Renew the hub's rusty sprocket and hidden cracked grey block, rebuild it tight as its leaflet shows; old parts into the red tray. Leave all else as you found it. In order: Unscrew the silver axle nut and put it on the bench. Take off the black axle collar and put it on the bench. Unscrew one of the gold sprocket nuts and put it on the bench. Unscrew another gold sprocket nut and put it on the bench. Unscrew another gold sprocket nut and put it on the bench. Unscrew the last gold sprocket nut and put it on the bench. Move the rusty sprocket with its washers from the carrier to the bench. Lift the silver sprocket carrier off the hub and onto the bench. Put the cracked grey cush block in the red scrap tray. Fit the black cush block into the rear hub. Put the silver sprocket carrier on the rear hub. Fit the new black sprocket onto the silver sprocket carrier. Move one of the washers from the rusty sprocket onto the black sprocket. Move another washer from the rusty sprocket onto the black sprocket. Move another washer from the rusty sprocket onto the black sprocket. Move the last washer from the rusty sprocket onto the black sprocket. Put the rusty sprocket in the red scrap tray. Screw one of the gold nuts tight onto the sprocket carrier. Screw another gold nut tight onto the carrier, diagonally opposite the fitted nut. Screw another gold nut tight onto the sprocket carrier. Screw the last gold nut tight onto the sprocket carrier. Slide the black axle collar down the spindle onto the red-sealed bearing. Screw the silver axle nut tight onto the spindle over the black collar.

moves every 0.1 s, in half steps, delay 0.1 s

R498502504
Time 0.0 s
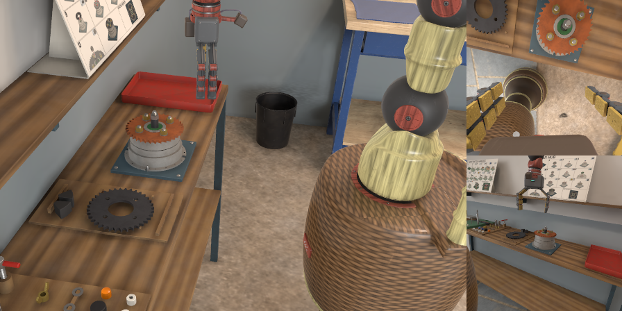C533 R487643543500600500491500600132e563522506

R497502502 B498497497
B493490491
B487481482
B481473474
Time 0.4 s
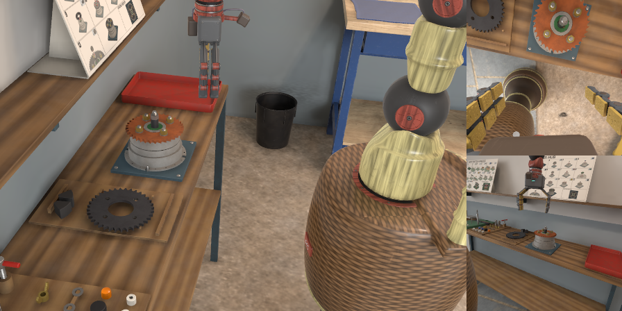C533 R491643549500600501494499600132e565522512

B476467467
B472463463
B471461462
B471461462
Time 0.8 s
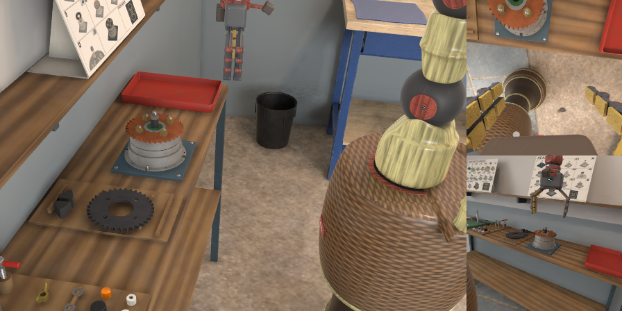C533 R508645580500600499504501600132e574524536

B473464464
B476469469
B480476475
B486483483
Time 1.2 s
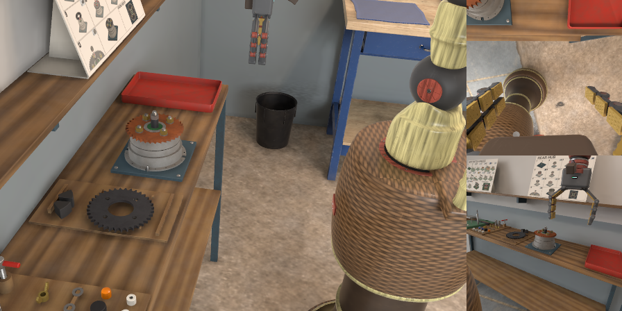C533 R528643602499600500514500599132e589523551

B494492492
hold
hold
hold
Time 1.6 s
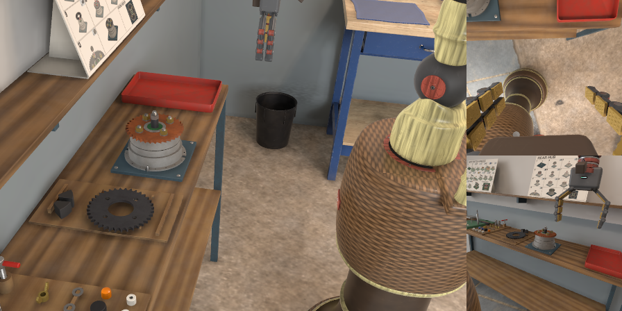C533 R529644603500600500515500599132e590523553

hold
hold
hold
hold
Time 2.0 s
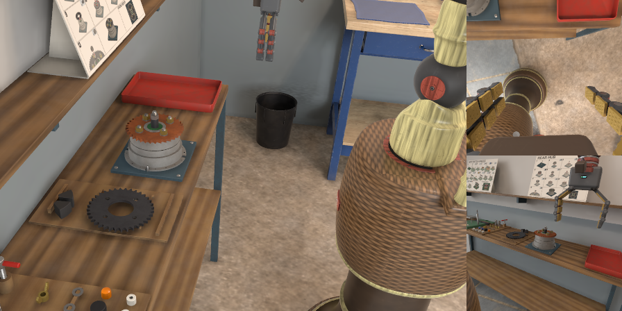C533 R529644604499600500515500599132e591523553

hold
hold
R488508496500512500460
R470512485500528500460
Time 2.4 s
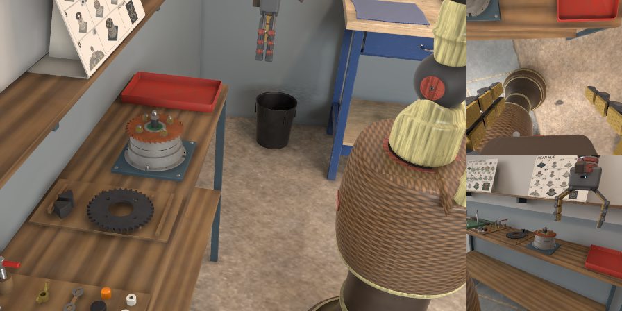C533 R529644603499600500519500598132e590523553

R443514467500552500460
R418516453500574500500
R405520443498586501500
R400522439498590501460
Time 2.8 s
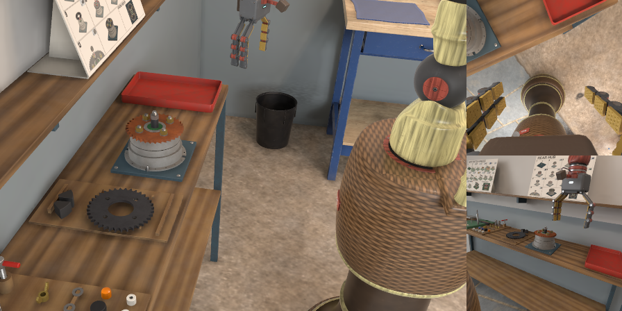C533 R514647593500600500565499576125e582526553

R400520439498592501460
R400520439499592503460
R402520438499592503460
R401520436499590503460
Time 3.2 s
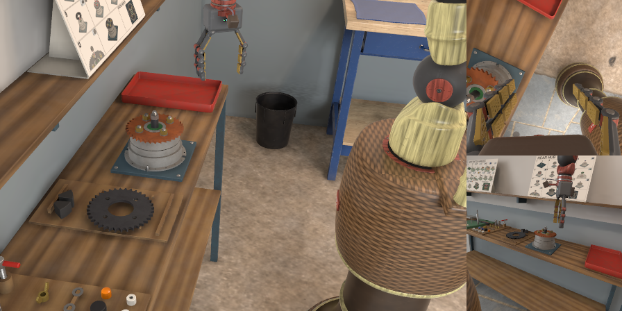C533 R490652578501600501600499508086e569531551

R399520437499580503460
R397522438499564503460
R399524437499540503460
R400522439499518503500
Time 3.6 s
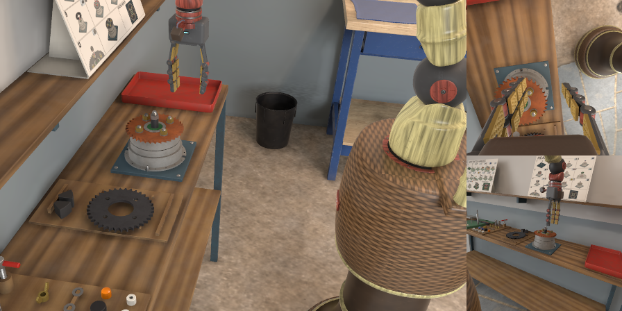C533 R472656565501600501595499469054e555539548

R411522446
R427524455
R450520472
R472516489
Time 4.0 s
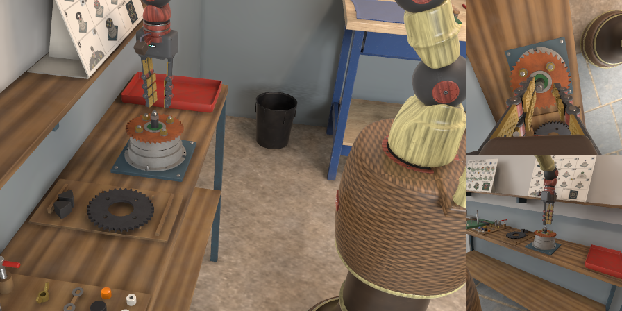C533 R456660555501600501594499466032e544546544

R488510500
R494506501498500501500
hold
hold
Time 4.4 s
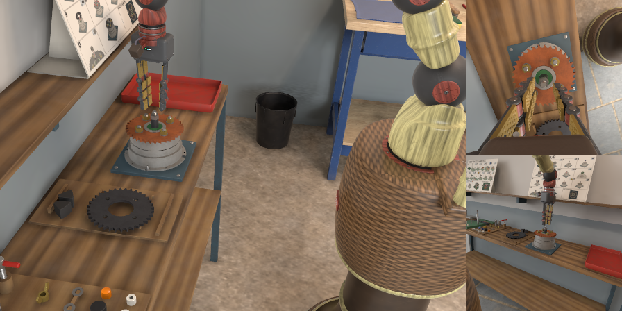C533 R456661555500600500594500466032e543547544

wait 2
R496504505
R494506506
R491508505
hold
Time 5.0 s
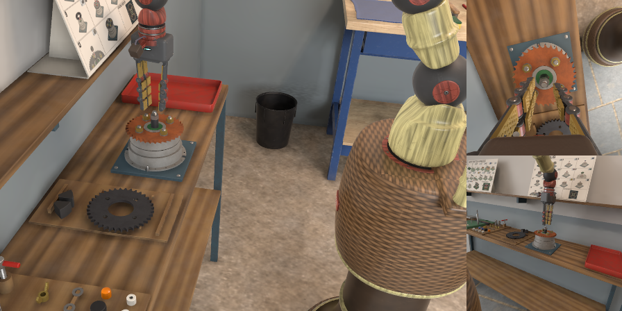C533 R455662555500600500594500466032e543547545

hold
hold
R499506503500514500500
R500510504500528500500
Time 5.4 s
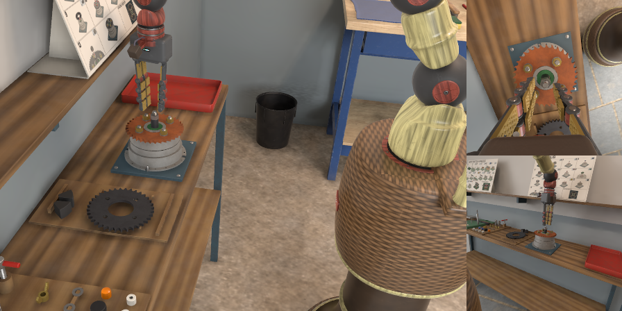C533 R455662555500600500594500465032e543547545

R501516506500540500500
R500522507500546500500
R499526505499532498500
R497528502499514498500
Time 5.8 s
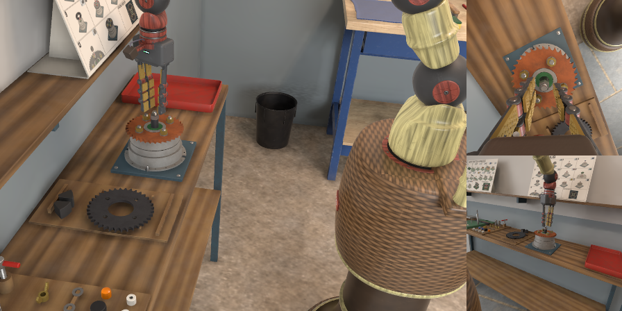C533 R456665556500600500580500439032e542548545

R497524502500506500500
R497516502500502500478
hold
hold
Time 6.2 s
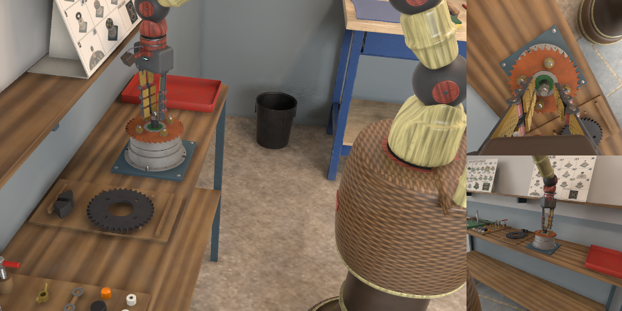C533 R456668556500600500577500436032e541550545

hold
hold
hold
hold
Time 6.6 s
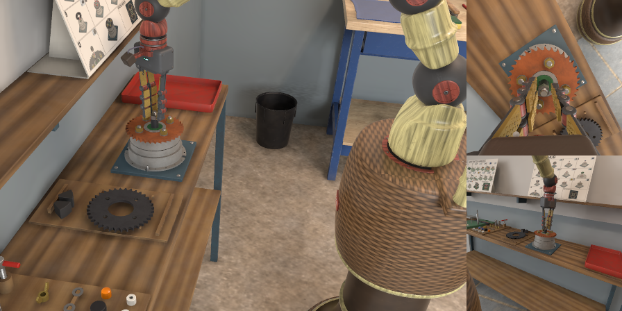C533 R456668556500600500577500436019e541550545

hold
hold
hold
hold
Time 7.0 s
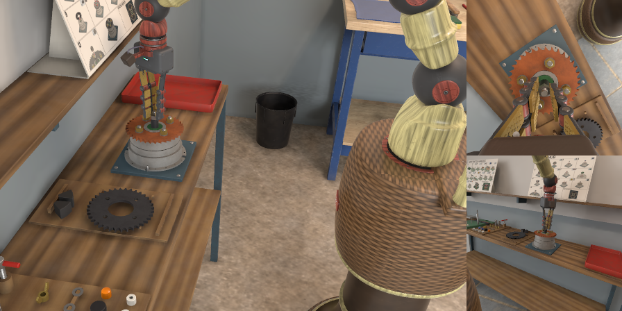C533 R456668556500600500577500436018e541549545

hold
R497504502500454500500
R495504503500406500500
R495504503499388498500
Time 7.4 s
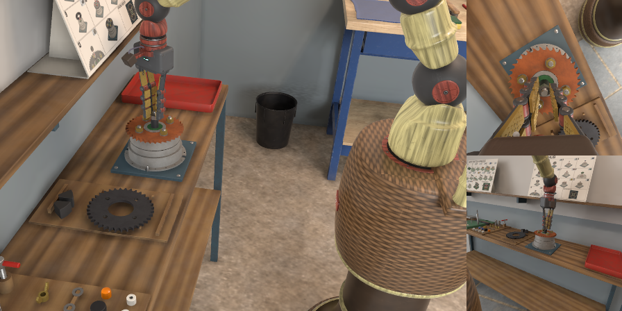C533 R456668556500600500590500456018e541549545

R494504501499388498500
R496504500502388499500
R496504500502388499500
R496504500499390498500
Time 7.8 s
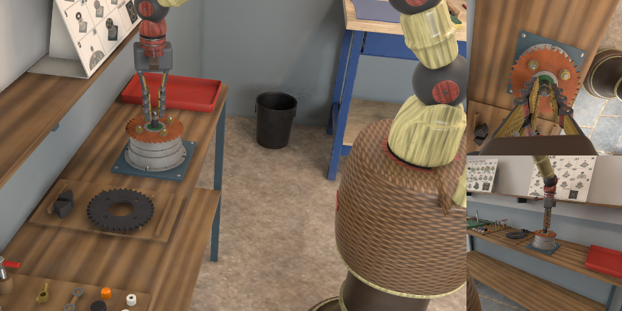C533 R455668556499600501588500547018e541549545

R496504500499390498500
R497504499501388497500
R497504499501388497500
R497504499499390498500
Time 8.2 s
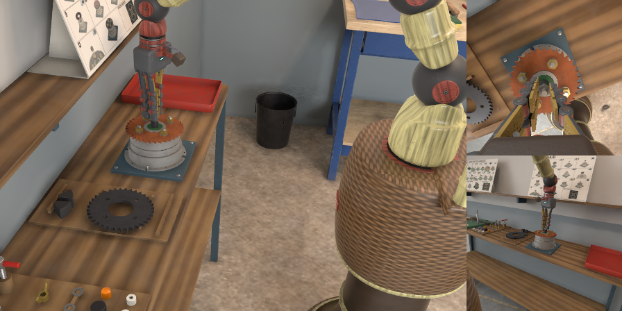C533 R455668556499600500534500594018e541550545

R498504501499390498500
R498504501502388499500
R498504501502388499500
R498504501501390497500
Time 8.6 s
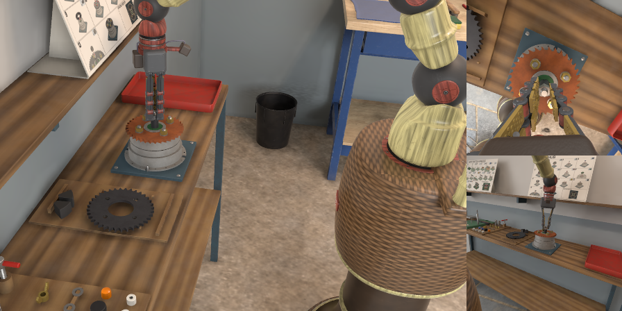C533 R455668555499600500444500583018e541549545

R498504501501390497500
R499504503500388500500
R499504503500388500500
R499504503502390499500
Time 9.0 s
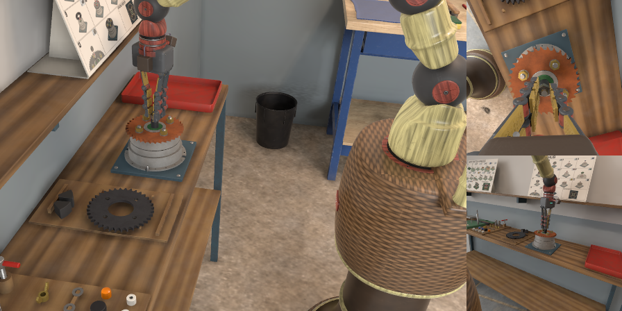C533 R455668555499600499403499524018e541549545

R499504503502398499500
R498506504500436500500
R498506504499476498500
hold
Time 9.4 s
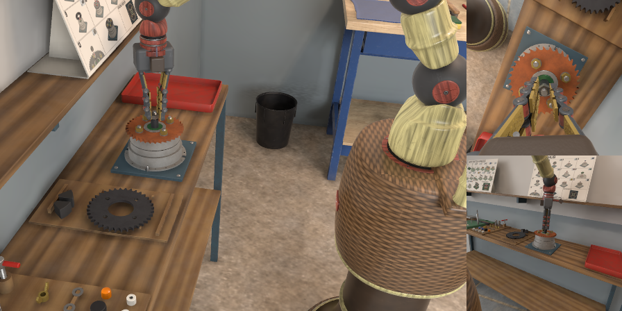C533 R456668555499600499406499465018e541549545

hold
R497506502500500500510
R497506502500500500509
hold
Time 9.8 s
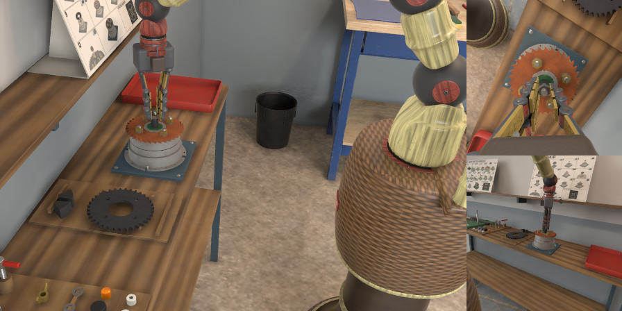C533 R456668555499600499407499464018e542549545

R497504502501510497500
R495502503499548498500
R495502503500588500500
R495504503500606500500
